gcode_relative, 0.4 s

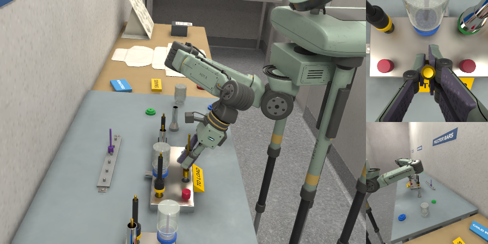R 603 218 92, 46 -12 -88, -24 -97 0, 4. Base. Camera 883 1099 715, -25 -85 -47, -97 24 7

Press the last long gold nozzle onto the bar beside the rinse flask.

G91 G1 X-0.1 Y0.1 Z-6.9 A0.0 B0.0 C0.0 S0.0
